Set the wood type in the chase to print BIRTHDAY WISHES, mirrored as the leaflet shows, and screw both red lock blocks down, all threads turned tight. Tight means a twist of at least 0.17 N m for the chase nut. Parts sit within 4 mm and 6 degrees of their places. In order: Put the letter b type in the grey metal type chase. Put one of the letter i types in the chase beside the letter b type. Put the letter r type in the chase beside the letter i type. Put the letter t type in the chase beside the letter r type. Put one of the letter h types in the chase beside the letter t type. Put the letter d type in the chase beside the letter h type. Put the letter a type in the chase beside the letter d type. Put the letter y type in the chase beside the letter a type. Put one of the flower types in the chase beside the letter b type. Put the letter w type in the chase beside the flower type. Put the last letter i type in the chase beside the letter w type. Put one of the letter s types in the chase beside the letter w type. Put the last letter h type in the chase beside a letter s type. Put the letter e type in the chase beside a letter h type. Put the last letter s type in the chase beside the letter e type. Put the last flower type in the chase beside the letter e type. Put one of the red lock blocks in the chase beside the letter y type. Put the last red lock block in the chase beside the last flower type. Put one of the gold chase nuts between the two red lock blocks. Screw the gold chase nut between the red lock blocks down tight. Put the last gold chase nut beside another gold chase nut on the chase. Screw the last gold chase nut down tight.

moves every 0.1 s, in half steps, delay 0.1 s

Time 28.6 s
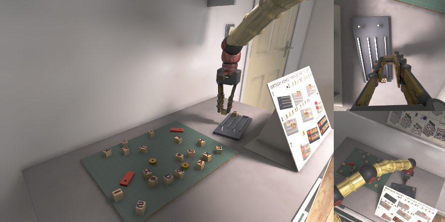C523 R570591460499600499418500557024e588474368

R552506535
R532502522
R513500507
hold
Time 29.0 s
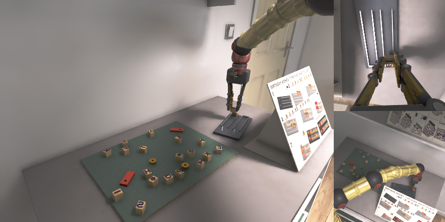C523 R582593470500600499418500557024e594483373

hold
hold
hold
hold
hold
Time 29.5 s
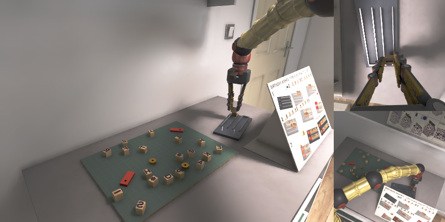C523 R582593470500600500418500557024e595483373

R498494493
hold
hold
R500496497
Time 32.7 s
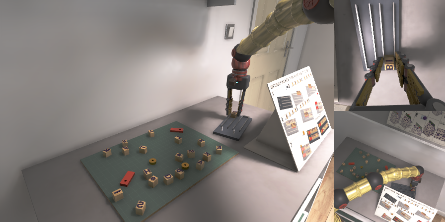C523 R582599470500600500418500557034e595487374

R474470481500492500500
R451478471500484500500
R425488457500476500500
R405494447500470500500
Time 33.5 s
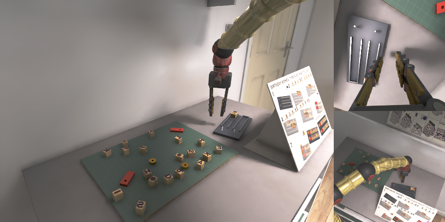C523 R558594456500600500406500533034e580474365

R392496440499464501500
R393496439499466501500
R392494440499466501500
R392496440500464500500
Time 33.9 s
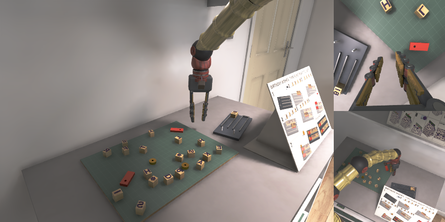C523 R532594442500600500400500503034e568470358

R392496440500464500500
R392496437499466501500
R393496439499466501500
R393496439499464501500
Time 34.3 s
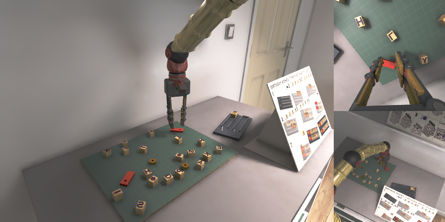C523 R508594429500600500403500477034e556470352

R393496439499464501500
R392496440501466501500
R393496439501466501500
R393496439499464501500
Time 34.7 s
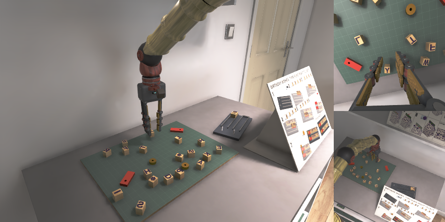C523 R484594417500600500412501452034e544473345

R392496440499464501500
R396498441500466500500
R405498447501468501500
R421498453500472503500
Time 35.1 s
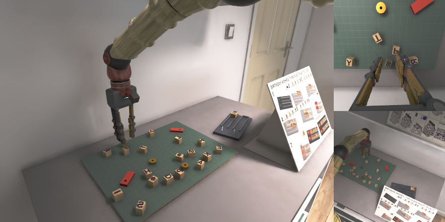C523 R463594405501600500426500433034e531481339

R447498466499482501500
R468498481499490501500
R488498492500494503500
R500496497500498503500
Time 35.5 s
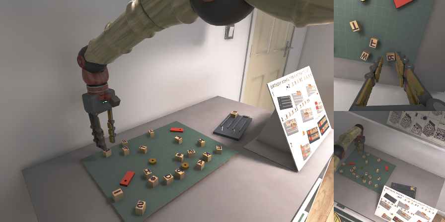C523 R448594397501600500439501421034e524487335

hold
hold
hold
hold
R504496501
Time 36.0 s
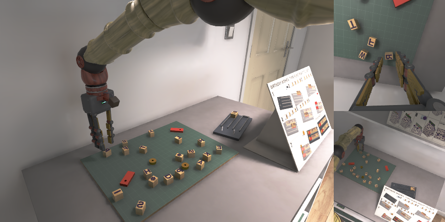C523 R447594396500600500440500420034e524487335

R507496501
hold
hold
hold
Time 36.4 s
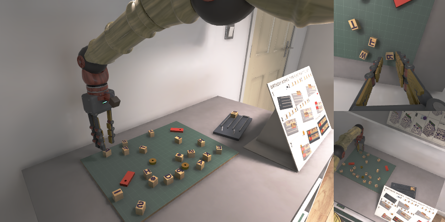C523 R447594397500600500440500420034e525487335

R501506499
R501518499500498500500
R501528499
R503528500
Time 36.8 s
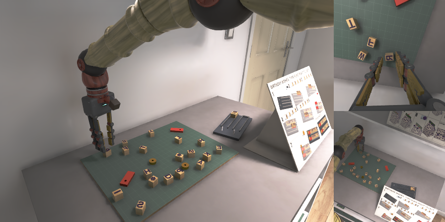C523 R447597396500600500441500419034e524488335

R504522498
R504512498
R504504498
hold
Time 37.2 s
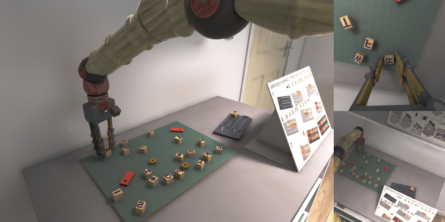C523 R447602396500600500441500419034e523492335

R503496500500500500487
hold
hold
hold
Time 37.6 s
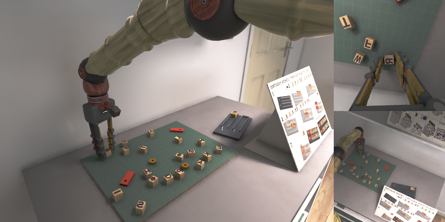C523 R446602396500600500441500419034e523492335

hold
hold
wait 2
R504488498500500500496
R504476498
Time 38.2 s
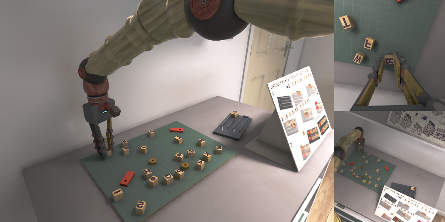C523 R446602396500600500441500419024e523492335

R506462500
R511456502500498500500
R527456512500492500500
R549464521500486500500
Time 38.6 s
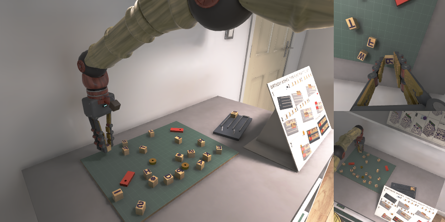C523 R447597396500600500441500419024e524488335

R573474536499476501500
R592484548500470500500
R605494552499466499500
R608496554499464499500
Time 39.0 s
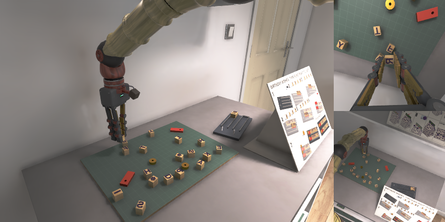C523 R461591404499600500455500411024e533478338

R608498554499462499500
R608496554501462499500
R609496553501464499500
R609494553501464499500
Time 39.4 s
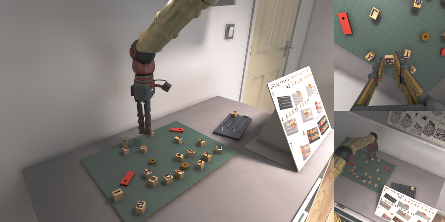C523 R484591416499600500482499402024e544471345

R609496553501464499500
R609498553501464499500
R609496553499462499500
R609496553499462499500
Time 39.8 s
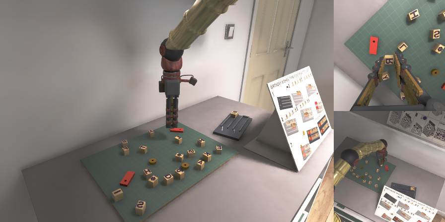C523 R508591428499600500509500400024e557468351

R608496554501464499500
R608496552501464499500
R608494552501462499500
R608496552501462499500
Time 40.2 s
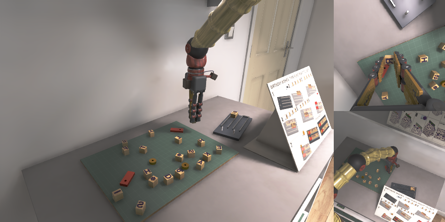C523 R531591440499600499536499407024e569468357

R608496552501464499500
R606496553501464499500
R607496553501464499500
R605500549501464499500
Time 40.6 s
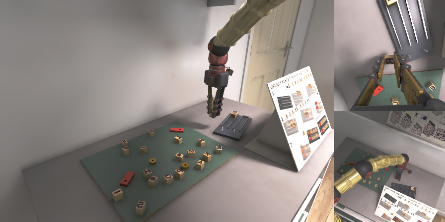C523 R555591452499600499561500421024e581471363

R596502546501466499500
R582506538501472499500
R557508526501480499500
R533504514501488499500
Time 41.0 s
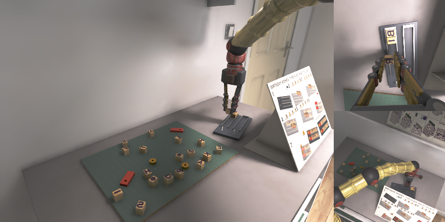C523 R576593463500600499579500438024e591477369

R516498504
hold
hold
hold
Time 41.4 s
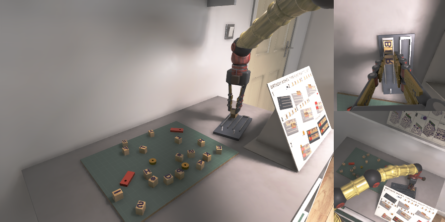C523 R580593465500600500582500442024e593479371

hold
hold
R498496496
R497496494
hold
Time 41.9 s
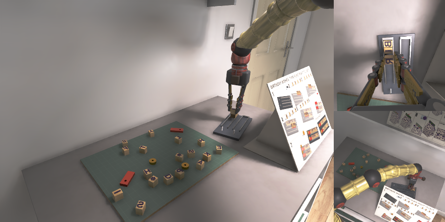C523 R580594465500600500582499442024e593479371

hold
hold
R503504497
R503514497501498501500
R501518496
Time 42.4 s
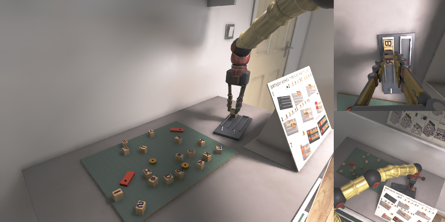C523 R580594465500600500582499442024e593479371

R500514497
R499508499
R499502499
R499502499
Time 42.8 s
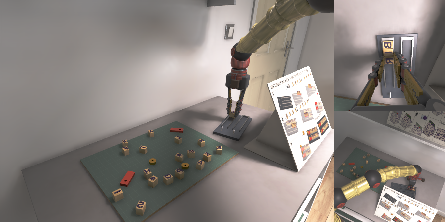C523 R580598465500600500582500443024e593481371

R499504499
R500506497
R501504499
R503502500
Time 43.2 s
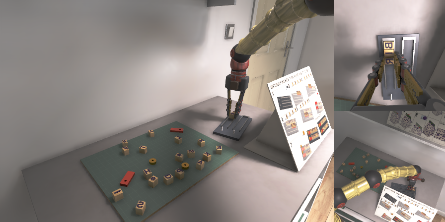C523 R580600465500600500582500443024e593483372

R503498500
hold
hold
hold
R500496497500500500510
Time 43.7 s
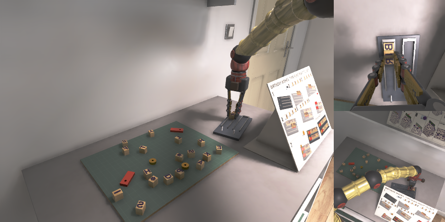C523 R580601466500600500582500443024e593484372

hold
hold
hold
hold
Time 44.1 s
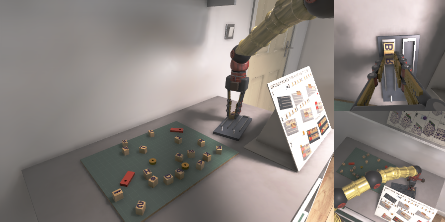C523 R580601466500600500582500443028e593484372

hold
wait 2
R501488496
R501480496
R497472494
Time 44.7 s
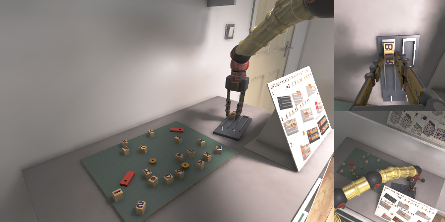C523 R580600466500600500582500443034e593483372

R491468492
R472470480
R451478465500498500500
R425488449499496499500
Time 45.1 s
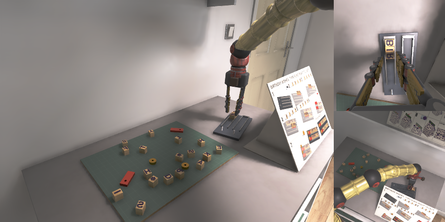C523 R577595464500600500582500443034e592479370

R406492437500494500500
R396496430500494500500
R393494427500496500500
R391496426499496501500
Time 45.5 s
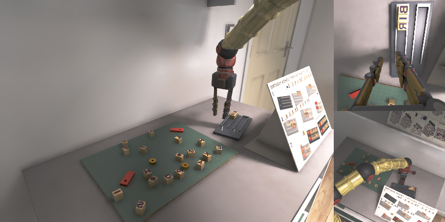C523 R561594454500600500584500446034e582471364

R390496427499494501500
R391496426499494501500
R391494429500494500500
R391496426499494501500
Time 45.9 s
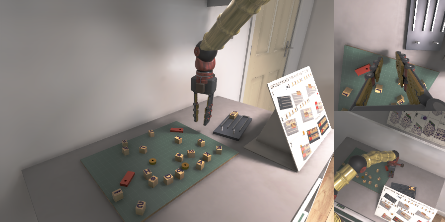C523 R534594437500600500586500449034e570466356

R390496427499494501500
R391498426499496501500
R391496426499496501500
R393496427499494501500
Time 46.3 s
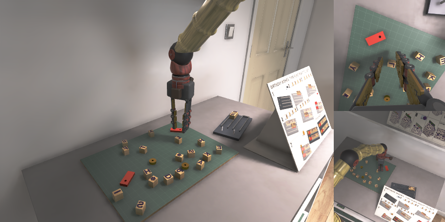C523 R511594421501600500588500453034e557464348

R393496430501494501500
R403498434501496501500
R417498442499496501500
R443498461
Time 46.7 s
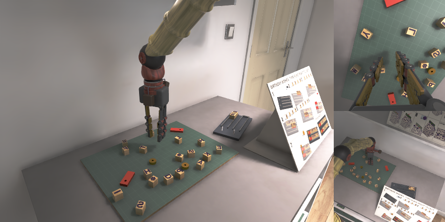C523 R488594406501600501590500456034e545465340

R467498477499498501500
R487498491
hold
hold
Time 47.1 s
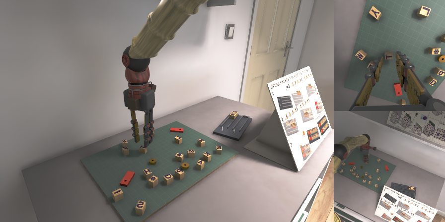C523 R479594400501600500590499457034e541467337

hold
hold
R503498500
R504498501
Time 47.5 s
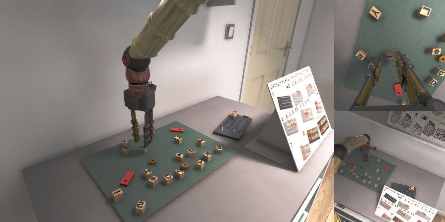C523 R479594400500600500590500457034e541467337

hold
hold
hold
R501506499500496500500
R501516499500494500500
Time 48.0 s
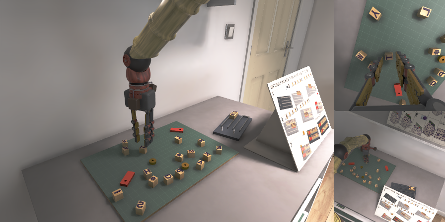C523 R479595401500600500590500457034e541467337

R501526499500494500500
R500526500
R503522497
R503514497
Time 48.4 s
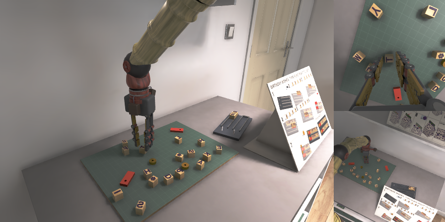C523 R479600401500600500592499461034e540471338

hold
R503500500
R503498500501500501487
hold
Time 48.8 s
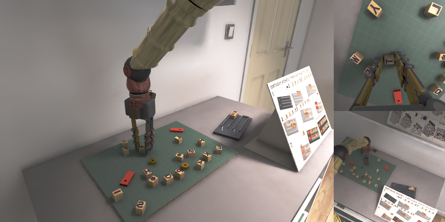C523 R479602401500600500592499461034e539472339

hold
hold
hold
hold
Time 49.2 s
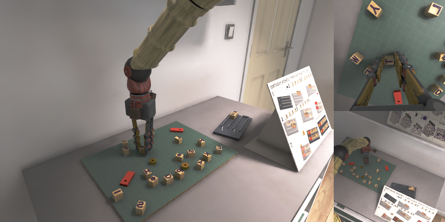C523 R479602401500600500592500461025e539472339

hold
hold
R501486499500500500496
R501476499
R503462500
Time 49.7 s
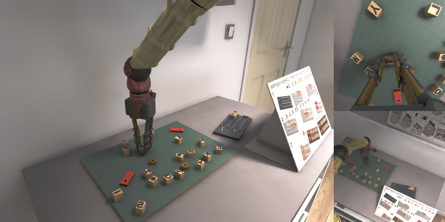C523 R479602401500600500592500461024e539472338

R510458501
R526456513500502500500
R546462527499504499500
R572476543499504499500
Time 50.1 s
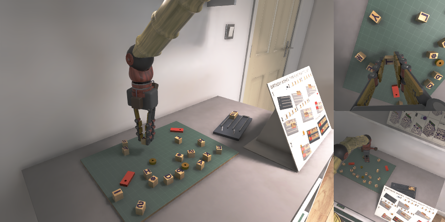C523 R481594402500600501592500460024e542466337

R592488556500506500500
R605496563500506500500
R610496567500506500500
R611496566500506500500
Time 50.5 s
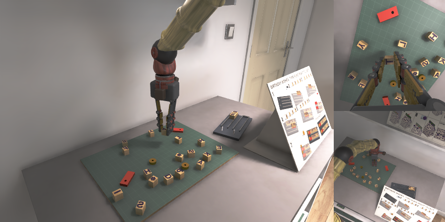C523 R499591413500600500590500457024e552463343

R610498564501506499500
R610496564501508499500
R610496564501508499500
R610496564501506499500
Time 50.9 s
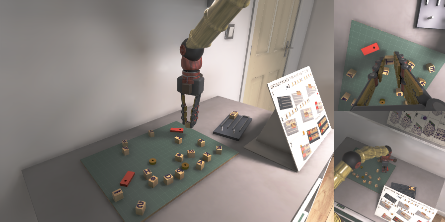C523 R526591430499600499587500452024e564463351

R608496563501506499500
R607496564501506499500
R608496563501506499500
R608498563501506499500
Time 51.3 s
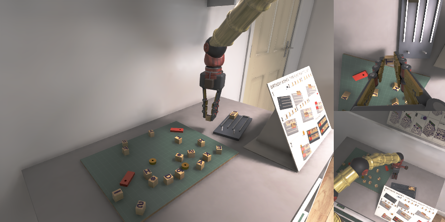C523 R546591442499600499586500448024e576465358

R605498563501508499500
R597502555
R584506548501504499500
R559506533501504499500
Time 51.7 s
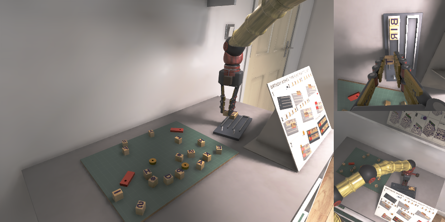C523 R571592458500600499583500444024e588472366

R535506519
R514500505
Re499506507
hold
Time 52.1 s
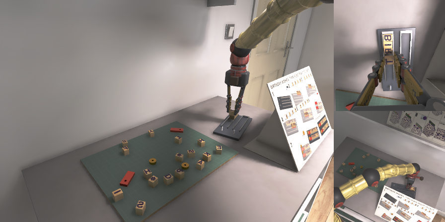C523 R578594462500600499582500443024e592476369

hold
hold
hold
R498496496
R497496494
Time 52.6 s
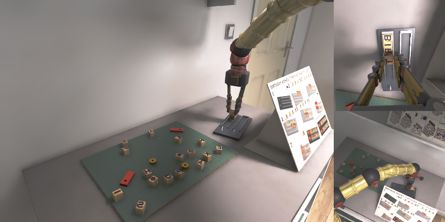C523 R578594462500600500582500443024e592476369

hold
hold
hold
R501504496
R501514496500502500500
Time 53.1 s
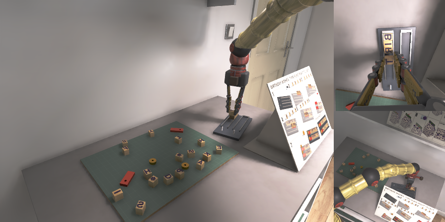C523 R577594462500600499582500443024e592476369

R501518496
R501514499
R499508499
R499502499
